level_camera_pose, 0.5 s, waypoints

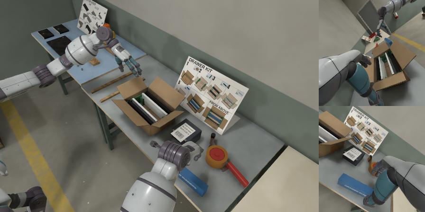R 110 848 493, -1 100 2, 71 -1 70, 85, tips 21 5 153, 30 110 155, 6 110 155. L -183 784 1069, 26 96 -8, -74 25 63, 119, tips 21 14 152, 30 -130 153, 6 -130 154. Base. Camera 1009, 0 71 70, 100 0 0
R528712373499600502571499570085t500500500i500500500m500500500 L454696517526596492426525563119t500500500i500500500m500500500 B500500500

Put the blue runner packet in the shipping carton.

R528717374499600502571500570077t500505500i500495500m500495500 L454696517527596492426525562119t500499500 B500499500
